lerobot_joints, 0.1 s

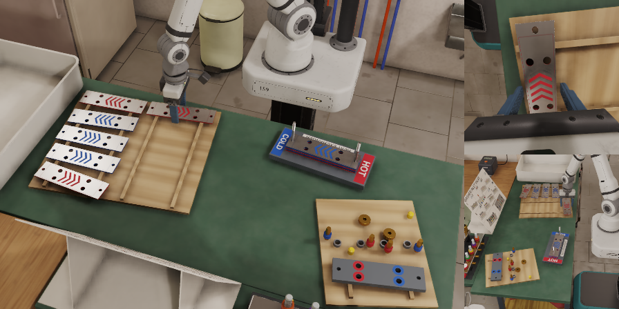R joints 41 24 132 0 24 -138, 352 -253 28, 1 0 -100, 99 12 0, 68. Torso joints 536. Base. Camera 1456 284 1156, -64 -22 -74, -32 95 0
{"j1.pos": 41.0, "j2.pos": 24.5, "j3.pos": 131.6, "j4.pos": 0.2, "j5.pos": 23.5, "j6.pos": -137.8, "grip.pos": 62, "t1.pos": 536.3, "forward.pos": 0.0, "left.pos": 0.0, "turn_left.pos": 0.0}

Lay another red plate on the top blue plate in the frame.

{"j1.pos": 41.0, "j2.pos": 24.5, "j3.pos": 131.6, "j4.pos": 0.2, "j5.pos": 23.5, "j6.pos": -137.8, "grip.pos": 36, "t1.pos": 536.3, "forward.pos": -0.1, "left.pos": 0.0, "turn_left.pos": 0.0}
